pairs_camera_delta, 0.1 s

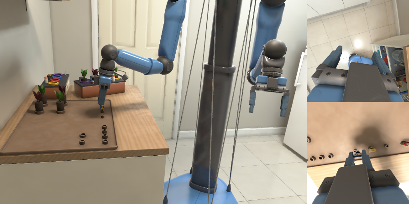R -241 -6 1219, -22 93 28, -20 -33 92, 26. L 402 33 936, -14 99 -4, -97 -13 22, 94. Base. Camera 495, 5 -94 -33

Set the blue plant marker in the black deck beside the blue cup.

R: position x=-26 y=-33 z=+28 rotation rx=+0.1 ry=+0.1 rz=+0.0 grip=-4 | L: position x=+0 y=+0 z=+0 | base forward=+0 left=+0 turn_left=+0.0
